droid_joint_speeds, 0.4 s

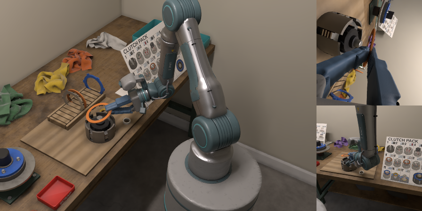R joints 18 39 134 97 73 -83, 492 101 143, 43 86 -29, 14 25 96, 3. Torso joints 167. Base. Camera -407 745 1108, 52 -55 -65, -69 -72 5

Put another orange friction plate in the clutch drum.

[0.00, 0.09, -0.01, 0.03, 0.01, -0.10, 1.00, 0.000, 0.000, 0.000, 0.000]
